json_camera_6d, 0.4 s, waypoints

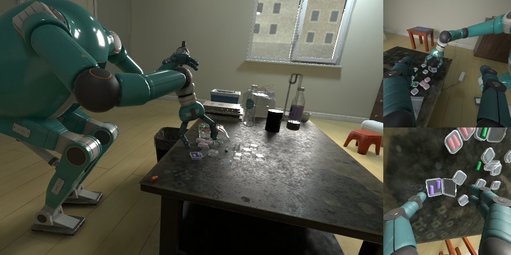R 32 47 778, 29 89 36, 93 -35 12, 84, tips 0 -51 146, 12 50 147, -12 50 147. L -51 -293 987, 0 51 -86, -99 -10 -6, 126, tips 0 75 145, 12 -74 147, -12 -74 147. Camera 337, 7 -95 -29
{"right": {"position": [0.032, 0.047, 0.778], "rotation": [-0.233, -0.297, 0.926, 0.930, -0.347, 0.122], "gripper": 0.084, "thumb": [0.000, -0.051, 0.146], "index": [0.012, 0.050, 0.147], "middle": [-0.012, 0.050, 0.147]}, "left": {"position": [-0.051, -0.293, 0.987], "rotation": [0.119, -0.852, -0.510, -0.993, -0.105, -0.058], "gripper": 0.126, "thumb": [0.000, 0.075, 0.145], "index": [0.012, -0.074, 0.147], "middle": [-0.012, -0.074, 0.147]}}

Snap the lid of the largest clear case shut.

{"right": {"position": [0.031, 0.077, 0.789], "rotation": [-0.232, -0.301, 0.925, 0.971, -0.125, 0.204], "gripper": 0.084, "thumb": [0.000, -0.051, 0.146], "index": [0.012, 0.050, 0.147], "middle": [-0.012, 0.050, 0.147]}, "left": {"position": [-0.051, -0.293, 0.987], "rotation": [0.120, -0.852, -0.510, -0.993, -0.105, -0.058], "gripper": 0.126, "thumb": [0.000, 0.075, 0.145], "index": [0.012, -0.074, 0.147], "middle": [-0.012, -0.074, 0.147]}}
